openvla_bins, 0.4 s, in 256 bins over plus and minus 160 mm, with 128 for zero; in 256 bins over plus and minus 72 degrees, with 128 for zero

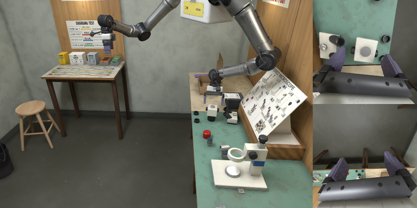R -303 -350 1432, 2 88 48, -3 -48 88, 94. L 358 -9 1407, -7 99 15, -97 -11 24, 94. Base. Camera 1587, -3 -87 -49

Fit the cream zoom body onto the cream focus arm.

128 128 128 128 128 128 255 127 161 139 128 128 127 254 128 128 128
